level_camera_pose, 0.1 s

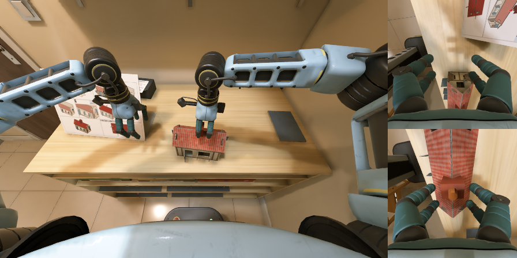R 41 388 289, 0 100 0, 15 0 99, 60, tips 19 -38 131, 19 38 131, -19 35 131, -19 -35 131. L -208 377 287, 0 100 0, 12 0 99, 67, tips 18 42 131, 19 -42 131, -19 -42 131, -19 42 131. Base. Head 0 54. Camera 552, 0 81 59, 100 0 0
R510597322500600500515500599060t500500500i500500500m500500500r500500500 L448594322500600500512500599067t500500500i500500500m500500500r500500500 B500500500 E500500

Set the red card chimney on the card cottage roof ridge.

R510596322500600500515500599060m500502500r500498500 L448594322500600500512500599068
